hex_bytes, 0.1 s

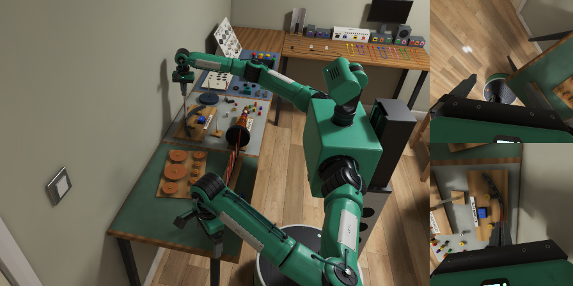R -161 898 1578, 0 100 0, -100 0 9, 3. L -14 832 594, 0 100 0, -46 0 89, 110. Base. Camera 1116, 0 62 78, 100 -1 0

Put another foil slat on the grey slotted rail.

802804810800800800FC9800800800800800800000800800800
